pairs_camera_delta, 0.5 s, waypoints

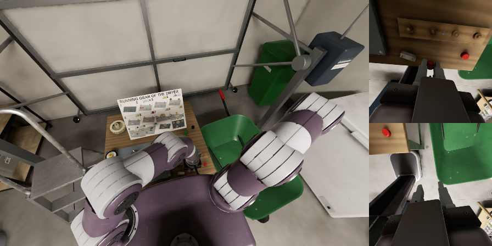R 297 274 741, -1 57 82, 93 -31 22, 39. L 42 276 841, 1 58 82, 99 -14 9, 20. Base. Camera 898, 0 -58 -82

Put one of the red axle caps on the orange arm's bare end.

R: position x=-1 y=+0 z=+0 rotation rx=+0.0 ry=+0.0 rz=+0.0 | L: position x=-192 y=+7 z=-31 rotation rx=-0.2 ry=-0.3 rz=+0.2 grip=-20 | base forward=+0 left=+0 turn_left=+0.0
